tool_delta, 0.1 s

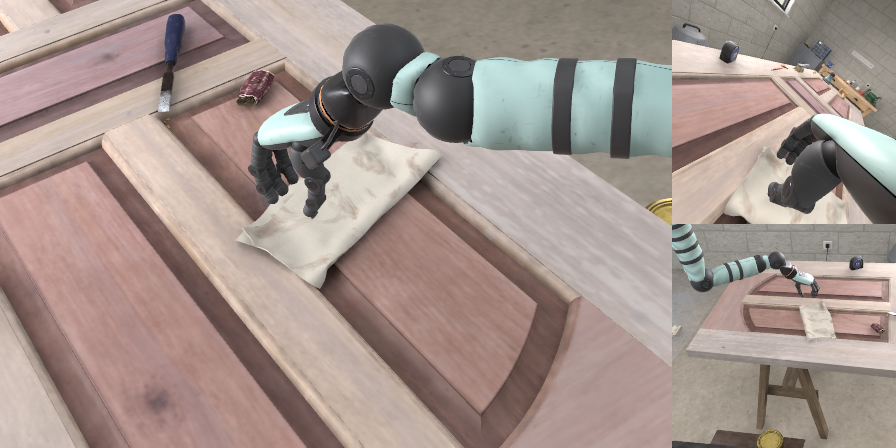R -109 677 809, -5 100 2, -79 -6 62, 33, tips 15 24 124, 23 71 125, 5 72 125, -13 71 122, -33 72 110. Base. Camera 1563, -6 66 75, 100 9 0

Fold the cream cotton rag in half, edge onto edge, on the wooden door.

R503522524507499510495t501506499i500496500m500497500r500500500l501499500
